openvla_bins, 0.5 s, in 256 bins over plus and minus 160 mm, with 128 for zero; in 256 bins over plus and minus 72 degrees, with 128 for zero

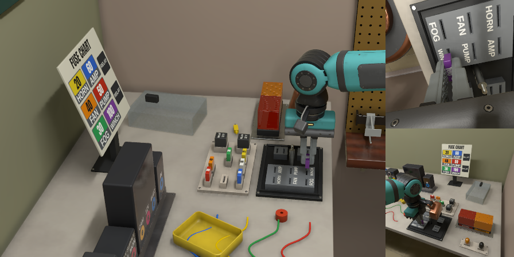R 273 70 1433, 5 86 51, -98 -5 18, 8. Base. Camera 864, -4 -86 -51

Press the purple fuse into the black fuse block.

129 143 136 128 128 128 0 128 128 128
